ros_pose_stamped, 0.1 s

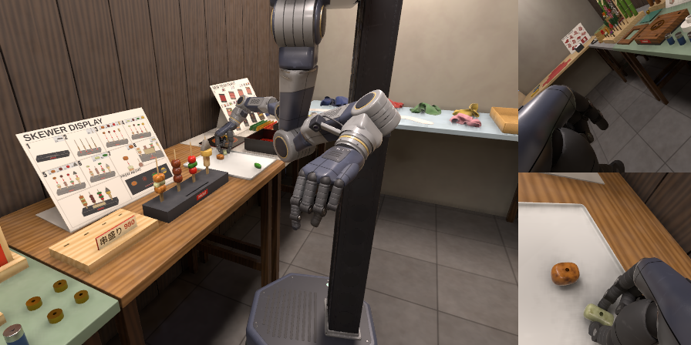R 434 -375 19, -7 16 -98, 92 39 0, 6, tips 15 32 125, 15 63 125, 7 43 74, -10 40 66, -22 39 60. L 39 499 212, 20 28 -94, -54 -77 -35, 25, tips 15 -19 124, 15 -75 126, 6 -44 74, -10 -41 66, -21 -39 59. Base. Camera 40 967 497, 16 -91 -39, -99 -17 -1
right_pose: {position: {x: 0.4335, y: -0.3753, z: 0.0190}, orientation: {x: -0.552, y: -0.829, z: -0.048, w: 0.073}}
right_gripper: {position: 0.0061}
right_thumb: {thumb_x: 0.0152, thumb_y: 0.0318, thumb_z: 0.1245}
right_index: {index_x: 0.0153, index_y: 0.0626, index_z: 0.1253}
right_middle: {middle_x: 0.0066, middle_y: 0.0432, middle_z: 0.0744}
right_ring: {ring_x: -0.0098, ring_y: 0.0399, ring_z: 0.0659}
right_little: {little_x: -0.0215, little_y: 0.0388, little_z: 0.0596}
left_pose: {position: {x: 0.0390, y: 0.4986, z: 0.2124}, orientation: {x: -0.939, y: 0.295, z: -0.052, w: 0.168}}
left_gripper: {position: 0.0255}
left_thumb: {thumb_x: 0.0150, thumb_y: -0.0187, thumb_z: 0.1242}
left_index: {index_x: 0.0151, index_y: -0.0748, index_z: 0.1256}
left_middle: {middle_x: 0.0062, middle_y: -0.0436, middle_z: 0.0739}
left_ring: {ring_x: -0.0097, ring_y: -0.0406, ring_z: 0.0657}
left_little: {little_x: -0.0210, little_y: -0.0388, little_z: 0.0593}
base: {forward: 0.0000, left: 0.0000, turn_left: 0.000}

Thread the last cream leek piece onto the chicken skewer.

right_pose: {position: {x: 0.4335, y: -0.3751, z: 0.0184}, orientation: {x: -0.552, y: -0.829, z: -0.049, w: 0.073}}
right_gripper: {position: 0.0019}
right_thumb: {thumb_x: 0.0154, thumb_y: 0.0351, thumb_z: 0.1244}
right_index: {index_x: 0.0153, index_y: 0.0596, index_z: 0.1253}
right_middle: {middle_x: 0.0065, middle_y: 0.0432, middle_z: 0.0745}
right_ring: {ring_x: -0.0099, ring_y: 0.0399, ring_z: 0.0659}
right_little: {little_x: -0.0213, little_y: 0.0388, little_z: 0.0597}
left_pose: {position: {x: 0.0392, y: 0.4985, z: 0.2124}, orientation: {x: -0.939, y: 0.295, z: -0.052, w: 0.167}}
left_gripper: {position: 0.0259}
left_index: {index_x: 0.0151, index_y: -0.0750, index_z: 0.1256}
left_middle: {middle_x: 0.0062, middle_y: -0.0437, middle_z: 0.0741}
left_ring: {ring_x: -0.0098, ring_y: -0.0406, ring_z: 0.0658}
left_little: {little_x: -0.0207, little_y: -0.0388, little_z: 0.0593}
base: {forward: -0.0001, left: 0.0000, turn_left: 0.000}
